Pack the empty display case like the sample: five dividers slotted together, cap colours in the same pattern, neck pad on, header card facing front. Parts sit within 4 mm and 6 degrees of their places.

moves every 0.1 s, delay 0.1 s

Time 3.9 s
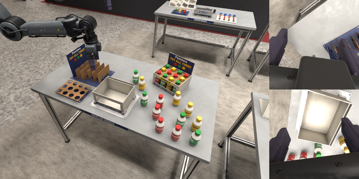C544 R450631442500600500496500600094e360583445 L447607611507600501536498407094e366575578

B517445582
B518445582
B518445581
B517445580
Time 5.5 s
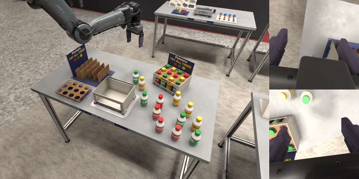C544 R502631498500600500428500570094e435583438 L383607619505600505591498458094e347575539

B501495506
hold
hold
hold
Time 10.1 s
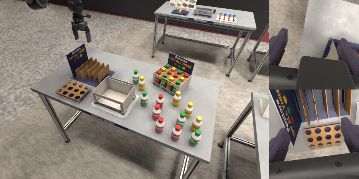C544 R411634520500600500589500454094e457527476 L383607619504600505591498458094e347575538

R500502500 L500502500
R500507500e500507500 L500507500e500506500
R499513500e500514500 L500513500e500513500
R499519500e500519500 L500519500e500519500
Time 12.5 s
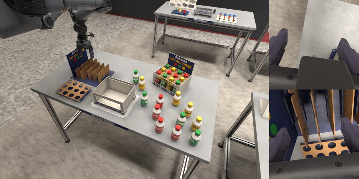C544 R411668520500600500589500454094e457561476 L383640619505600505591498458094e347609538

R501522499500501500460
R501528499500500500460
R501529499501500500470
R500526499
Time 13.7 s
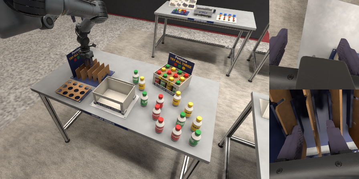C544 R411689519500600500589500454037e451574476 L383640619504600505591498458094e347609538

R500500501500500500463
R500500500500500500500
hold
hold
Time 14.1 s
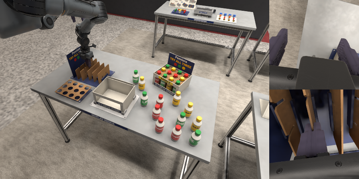C544 R412689519500600500589500454002e451574476 L383640619505600505591498458094e347609538

hold
hold
R500498500
R500495500
R500487500
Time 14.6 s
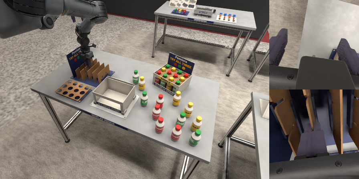C544 R412688519500600500589500454002e451574476 L383640619505600505591498458094e347609538

R500477500
R503463497500502500500
R506453494500504500500e521470497
R511451488499508500500e525468492
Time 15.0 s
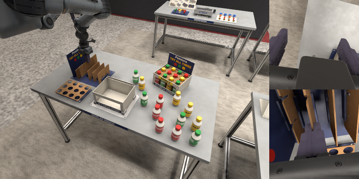C544 R413673518500600501587500451002e458564475 L383640619505600505591498458094e347609538

R516455481499512500500
R521463476499516500500
R524472472499518500500
R524482471499519500500
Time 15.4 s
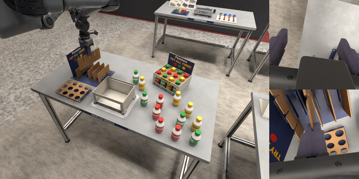C544 R421656507500600500574500433002e471555465 L383640619505600505591498458094e347609538

R524489471500519500500
R525494471500518500500
R525497472500518500500
R524499472499519500500e520496467
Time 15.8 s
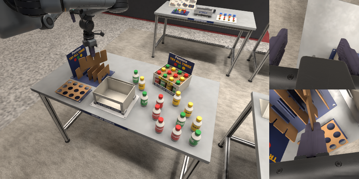C544 R431652494500600500552500415002e481553450 L383640619505600505591498458094e347609538

R524500471499519500500e518496466
R525500471500518500500e516496464
R525500471500518500500e515498461
R525500472500518500500
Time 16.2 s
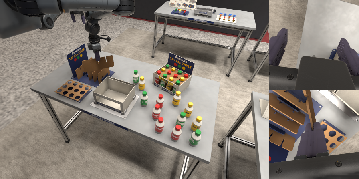C544 R442652481500600500526500403002e487552433 L383640619505600505591498458094e347609538

R525500472500519500500
R524500472500519500500
R524501472499518500500
R525502472499518500500
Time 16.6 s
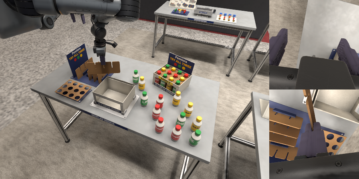C544 R452652468500600500497500400002e490551415 L383640619505600505591498458094e347609538

R525502471500519500500
R524503471500518500500e499496458
R524505472500518500500e497495461
R523508475500517499500e496498466
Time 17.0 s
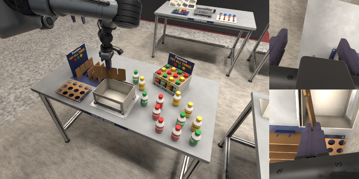C544 R462654455500600500469500405002e489550396 L383640619505600505591498458094e347608538

R520511477500514499500e495500473
R513513484500510500500
R508512492500506500500
R503508497
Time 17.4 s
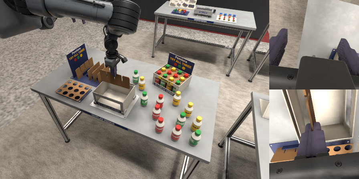C544 R468659448500600500454500411002e487551388 L383640619505600505591498458094e347608538

R501503499
R500500500500500500500
hold
R500500500
R500502501
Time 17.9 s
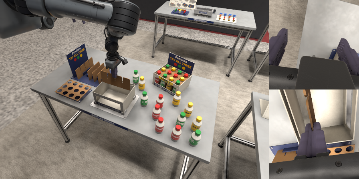C544 R468660448500600500454500411002e487551388 L383640619505600505591498458094e347608538

R501504501
R500507501
R500511500
R500522500
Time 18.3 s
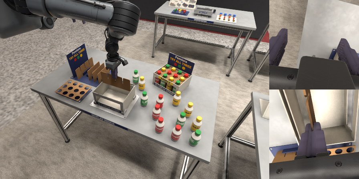C544 R469663448500600500454500411002e487552390 L383640619504600505591498458094e347609538

R500533500
R500539501
R500540500
R500534500
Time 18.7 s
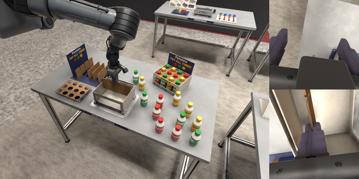C544 R469679448500600499454499411002e487560395 L383640619504600505591498458094e347609538

R500525500e499510511
R500516500
R500510500
R500505499
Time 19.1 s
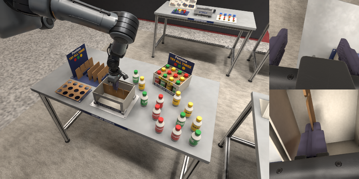C544 R469688448500600500454500411002e487564399 L383640619505600505591498458094e347608538

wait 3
R500500500500500500510
R500500500500500500506
hold
hold
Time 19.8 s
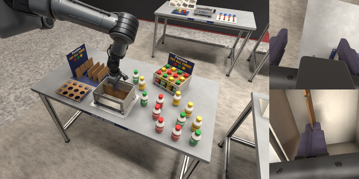C544 R469688448500600500454500411004e487564399 L383640619505600505591498458094e347608538

hold
hold
hold
hold
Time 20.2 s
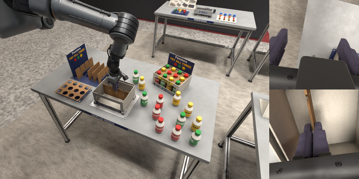C544 R469688448500600500454500411006e487564399 L383640619505600505591498458094e347608538

hold
hold
hold
hold
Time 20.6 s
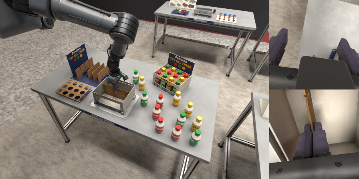C544 R469688448500600500454500411006e487564399 L383640619505600505591498458094e347608538

hold
hold
hold
hold
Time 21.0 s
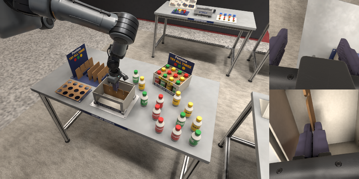C544 R469688448500600500454500411006e487564399 L383640619505600505591498458094e347608538

hold
hold
hold
hold
hold
R500500500500500500514
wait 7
R500488500500500500524
